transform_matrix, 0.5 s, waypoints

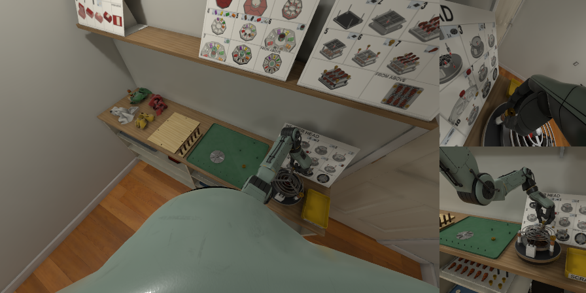R 447 -496 1013, 0 0 -100, -70 -72 0, 15, tips 20 38 149, 31 72 151, 8 73 149, -13 48 74. Base. Camera 101 -7 1807, 56 -5 -83, -10 -100 0
matrix: 0.718 -0.696 -0.005 0.447 -0.696 -0.719 0.003 -0.496 -0.006 0.001 -1.000 1.013; gripper: 0.015; thumb: 0.020 0.038 0.149; index: 0.031 0.072 0.151; middle: 0.008 0.073 0.149; ring: -0.013 0.048 0.074
base: 0.000 0.000 0.000

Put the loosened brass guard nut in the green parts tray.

matrix: 1.000 -0.026 0.005 0.447 -0.026 -1.000 0.002 -0.496 0.005 -0.002 -1.000 1.013; gripper: 0.000; thumb: 0.020 0.052 0.145; index: 0.029 0.062 0.148; middle: 0.008 0.067 0.147; ring: -0.013 0.050 0.068
base: 0.000 0.000 0.001
